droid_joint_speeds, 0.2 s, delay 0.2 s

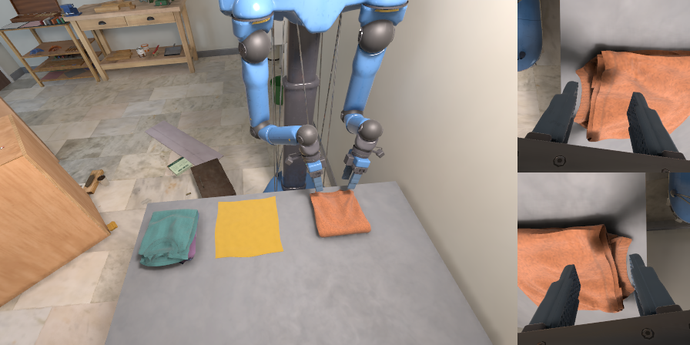R joints -33 -6 128 3 -103 -57, 377 -9 880, 25 22 -94, -97 1 -25, 54. L joints -11 -12 134 10 -105 -77, 378 119 880, 24 -22 -95, 97 -1 25, 54. Torso joints 655. Base. Camera 991 -236 1643, -68 -1 -73, 6 100 -6

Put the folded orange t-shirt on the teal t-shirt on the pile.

[0.04, 0.03, -0.03, 0.04, -0.04, -0.01, 0.42, 0.02, 0.05, -0.04, 0.02, -0.06, 0.00, 0.42, 0.000, 0.000, 0.000, 0.00]
